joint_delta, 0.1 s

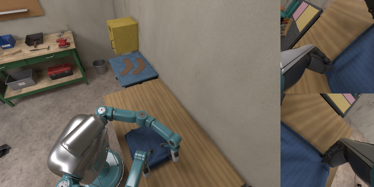R joints 114 13 -100 99 87 -94 139, 491 -26 861, -20 28 -94, 54 -77 -35, 0, tips 15 37 125, 21 50 125, 4 48 126. L joints 101 10 -79 44 86 -79 -22, 665 102 862, -20 28 -94, -54 77 34, 0, tips 15 -36 125, 21 -48 125, 4 -48 124. Torso joints 179. Base. Camera 521 -241 1924, -15 65 -75, 98 20 -2

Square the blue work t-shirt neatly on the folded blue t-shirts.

R499504499499498501495500t505540478i497474486m502487492 L502488501479500501491500t506459477i495526485m501510494 B500500500
